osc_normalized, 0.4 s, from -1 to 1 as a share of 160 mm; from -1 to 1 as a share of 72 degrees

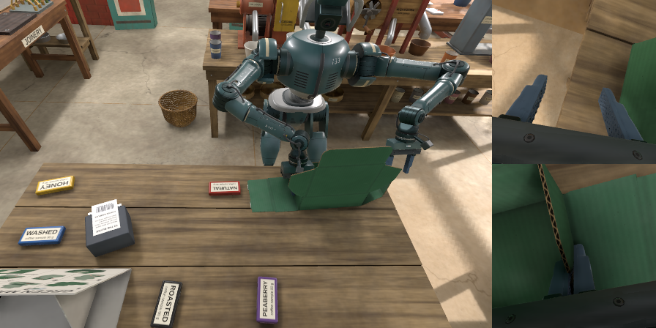R 531 -105 18, 34 4 -94, 9 -100 -1, 3. L 485 273 98, 37 4 -93, 8 -100 -1, 65. Base. Camera 1143 -340 828, -68 5 -73, 2 100 5

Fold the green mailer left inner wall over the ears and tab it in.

[0.000, 0.000, 0.000, 0.000, 0.000, 0.000, 0.99, 0.003, -0.145, -0.038, -0.063, -0.002, 0.009, -0.17, 0.000, 0.000, 0.000]
